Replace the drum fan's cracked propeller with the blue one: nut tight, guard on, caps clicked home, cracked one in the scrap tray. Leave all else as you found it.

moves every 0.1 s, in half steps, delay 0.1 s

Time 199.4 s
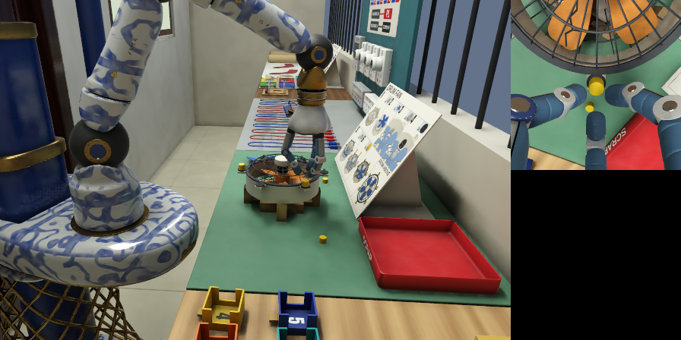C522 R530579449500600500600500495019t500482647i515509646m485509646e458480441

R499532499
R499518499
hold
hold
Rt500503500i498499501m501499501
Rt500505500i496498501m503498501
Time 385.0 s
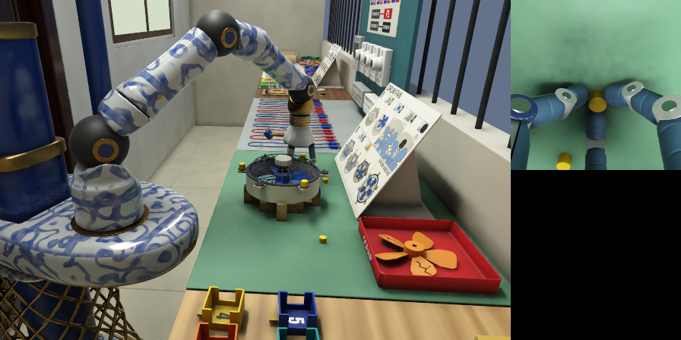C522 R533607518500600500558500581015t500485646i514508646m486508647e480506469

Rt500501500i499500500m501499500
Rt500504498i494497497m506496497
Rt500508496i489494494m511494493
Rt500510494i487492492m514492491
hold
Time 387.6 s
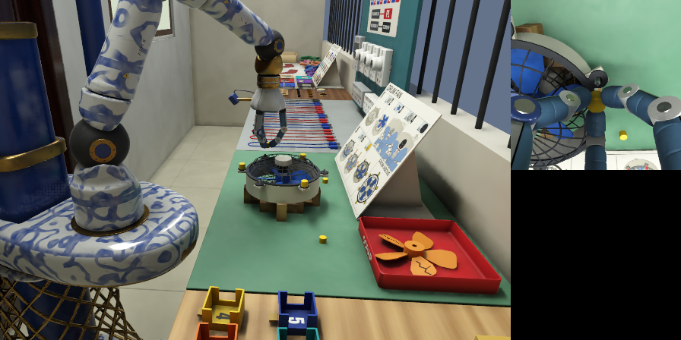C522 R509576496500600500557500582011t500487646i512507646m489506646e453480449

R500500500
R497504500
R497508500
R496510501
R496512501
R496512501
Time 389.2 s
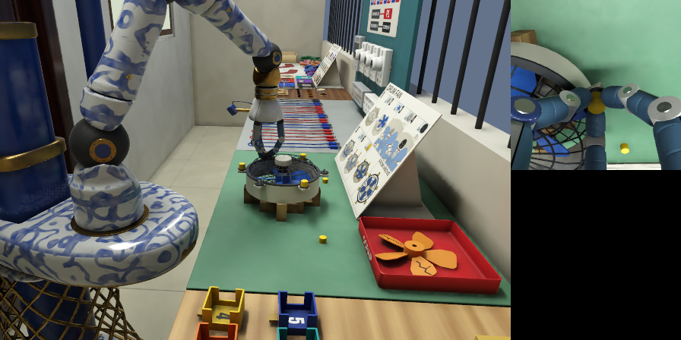C522 R508584497500600500557500582011t500487645i512507646m488506646e455481450

R500512500m513495493
hold
hold
R500506500500500500500
Rt500506498i490495495m508496496
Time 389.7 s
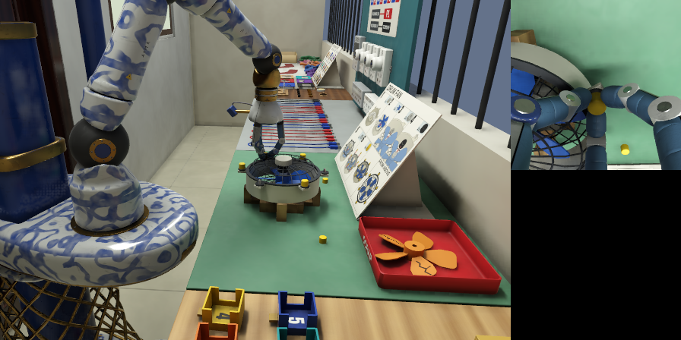C522 R508585497500600500557500582010t500487645i512506646m489506645e455481450

R500502500t500502499i497498499m502499499
R500500500t500499500i501500500m499500500
R500500500t500499500i501501500m499501500
Rt500498500i502501500m499501500
Rt500498500i502501500m498501500
Rt500496500i503502500m497502500
Rt500496500m497502500
Rt500496500m497502501
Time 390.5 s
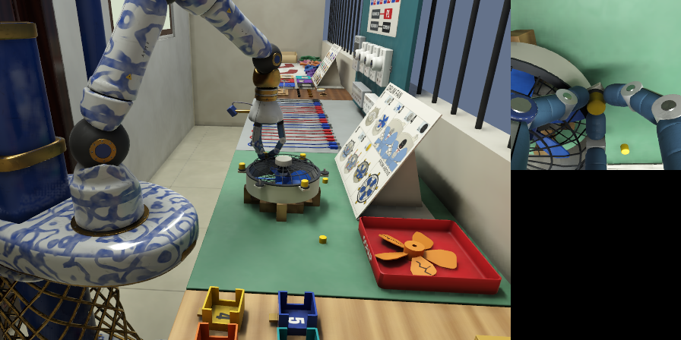C522 R508585497500600500557500582017t500484645i516508646m487508645e455481450

Rm497502501
R500494500
R500472500
R506452500t500499502i499500501
R528446506t500500501i497499499m502498499
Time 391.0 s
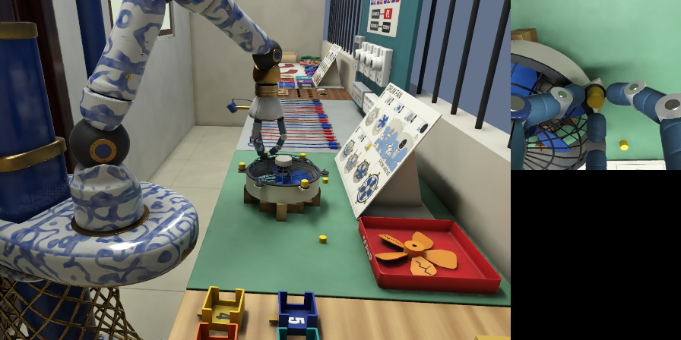C522 R508579497500600500557500582023t500480646i517509646m484510646e453480449

R558454513t500505498i491496496m508495497
R586474519t500501500i499500500m499500501
R602494524t500504499i496498499m502498499
R609512525t500499501i504502502m497502502
R609528522t500501499i498499499m503498499
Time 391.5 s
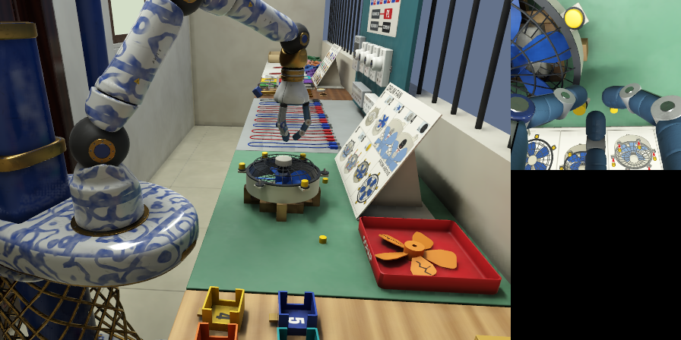C522 R530574502499600500557501582015t500484645i512507645m486508645e468489455

R603546522t500498501i503502501m498501501
R593564521i502501501m498501501
R572580516
R552588510m499501501
R528578506
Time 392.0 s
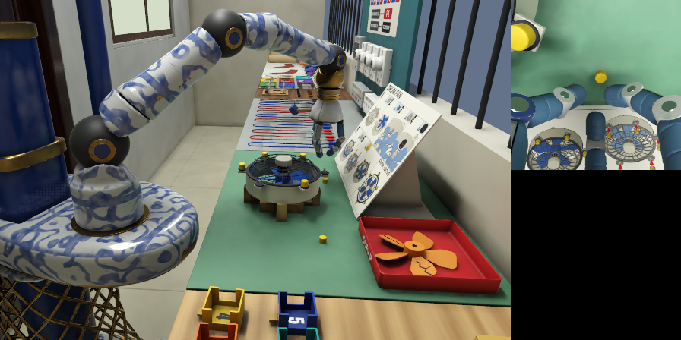C522 R551591506499600499557501582020t500482646i515509646m484509646e486509463

R511560503
R500532500501502499500
R500510500
hold
hold
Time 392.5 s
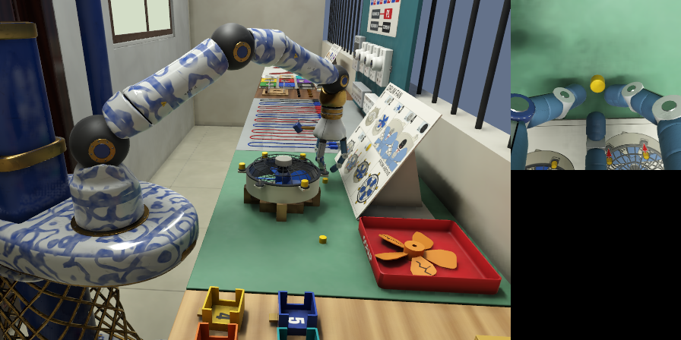C522 R553599507500600500558500581020t500482646i515509646m485509647e488513464

R500520500
R500540500
R501542501
R500530500500500497500
R500516500
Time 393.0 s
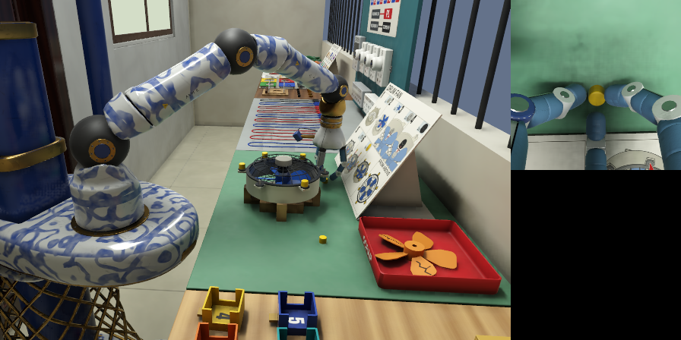C522 R553606507500600500558500581020t500482646i515509646m485509647e489515464

hold
hold
Rt500502500i498499500m502499500
Rt500504500i496498500m504497500
Rt500504500
Rt500504500i496498500m505497500
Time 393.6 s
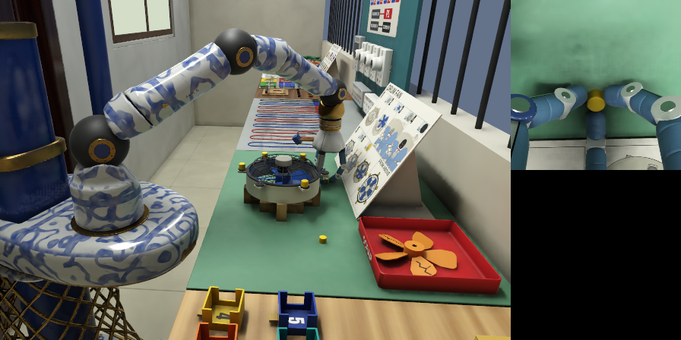C522 R553607507501600500558500581015t500484646i513508646m487508647e489515464

Rt500501499i498499499m503499498
Rt500505497i493496496m508496495
Rt500509495i488493492m512493492
Rt500510495i487492492m513493492
Rm512493493
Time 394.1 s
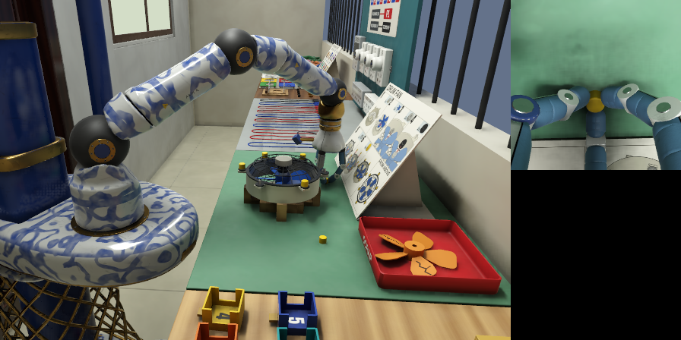C522 R553607507501600500558500581011t500486646i511507646m489506646e489515464

Ri488493493
hold
hold
R501478499
R500452497
R499424493e482468496
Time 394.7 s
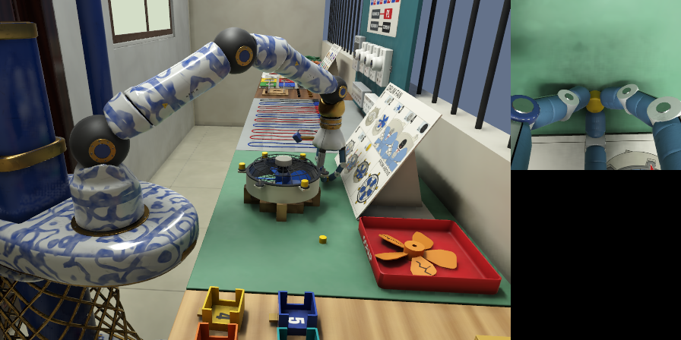C522 R553602507501600500558499581011t500486646i511506646m489506646e488513464

R496406484
R492398469
R488402448
R485416428
R482430414
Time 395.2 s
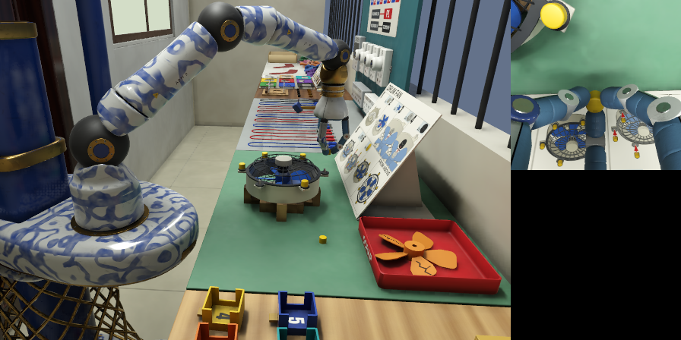C522 R551578496501600500558499581011t500486646i511506646m489506646e480500456

R480446402
R480464399
R482488408
R487510426
R491530456
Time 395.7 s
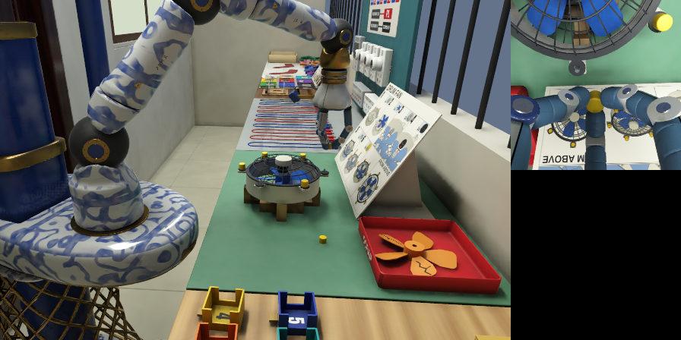C522 R546571473501600500558499581011t500486646i511506646m489506646e472489444

R496540482
R500530497
hold
hold
Rt500510495i489492493m512494494
R500500500
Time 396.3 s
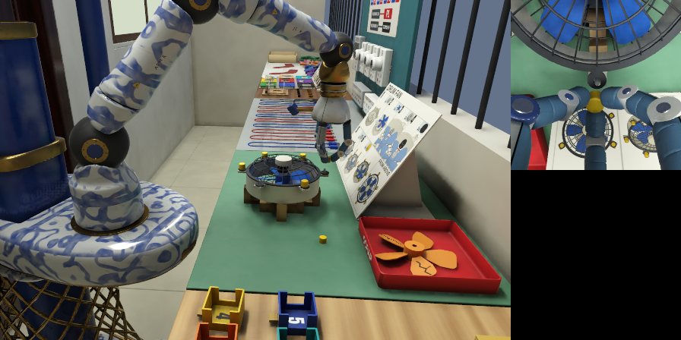C522 R546577470501600500558500581011t500486646i511506646m489506646e472489443

R499504501
R497508503
R497510503
R496510501
R496510501
